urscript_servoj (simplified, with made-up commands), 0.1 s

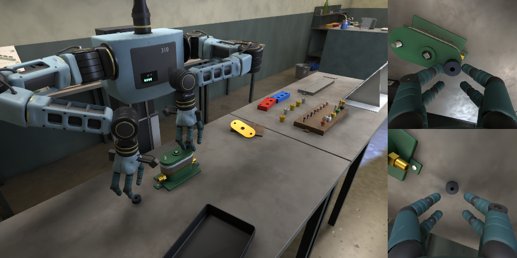R joints 102 76 -123 134 -100 79 -66, 315 -280 61, -10 -7 -99, 56 -83 0, 39, tips 18 -28 131, 19 27 131, -19 26 131, -19 -27 131. L joints 87 9 -94 110 -100 90 -147, 341 -43 118, 10 4 -99, -37 93 0, 30, tips 18 23 131, 19 -23 131, -19 -23 131, -19 23 131. Torso joints 734. Base. Camera 834 -503 554, -63 60 -49, 70 72 -2
right: servoj([1.7815, 1.3308, -2.1396, 2.3368, -1.7470, 1.3818, -1.1557])
right: rq_move(166)
right: set_thumb([0.018, -0.028, 0.131])
right: set_index([0.019, 0.027, 0.131])
right: set_middle([-0.019, 0.026, 0.131])
right: set_ring([-0.019, -0.027, 0.131])
left: servoj([1.5216, 0.1642, -1.6390, 1.9195, -1.7375, 1.5723, -2.5726])
left: rq_move(187)
left: set_thumb([0.018, 0.023, 0.131])
left: set_index([0.019, -0.023, 0.131])
left: set_middle([-0.019, -0.023, 0.131])
left: set_ring([-0.019, 0.023, 0.131])
set_torso([0.734])
set_base([0.000, 0.000, 0.0000])

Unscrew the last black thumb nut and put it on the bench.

right: set_thumb([0.018, -0.027, 0.131])
right: set_middle([-0.019, 0.027, 0.131])
left: servoj([1.5261, 0.1681, -1.6446, 1.9289, -1.7484, 1.5544, -2.6786])
left: rq_move(216)
left: set_thumb([0.018, 0.019, 0.131])
left: set_index([0.019, -0.018, 0.131])
left: set_middle([-0.019, -0.018, 0.131])
left: set_ring([-0.019, 0.019, 0.131])
